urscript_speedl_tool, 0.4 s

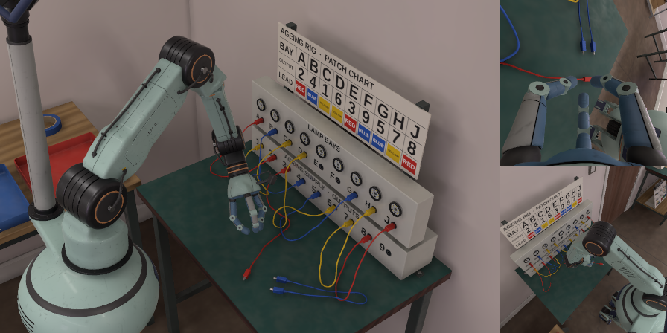R 5 1223 1255, 26 72 -64, -72 -29 -63, 25, tips 0 -20 147, 18 10 147, -18 10 147. Base. Camera 2090, 0 63 78, 100 0 0

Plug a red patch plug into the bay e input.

speedl(in_tool([-0.028, 0.029, 0.117, -0.59, -0.46, 0.68]), a=5)
rq_move(211)
set_thumb([0.000, 0.000, 0.000])
set_index([0.000, 0.000, 0.000])
set_middle([0.000, 0.000, 0.000])
set_base([0.000, 0.000, 0.000])
